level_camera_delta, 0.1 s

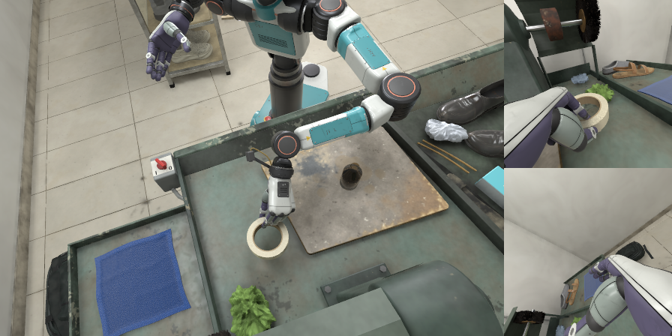R -260 502 585, 27 9 -96, -90 38 -21, 93, tips 15 -10 122, 21 103 119, 4 105 123, -13 105 119, -28 101 98. L -55 810 275, -43 86 -28, -25 19 95, 0, tips 16 -38 122, 16 -63 122, 7 -33 77, -8 -28 69, -16 -30 59. Camera 904, -9 87 48, 99 11 0

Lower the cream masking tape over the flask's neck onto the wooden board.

R500500500 L503494502500500500501t506462475i509541479m500501496r500500496l500500500
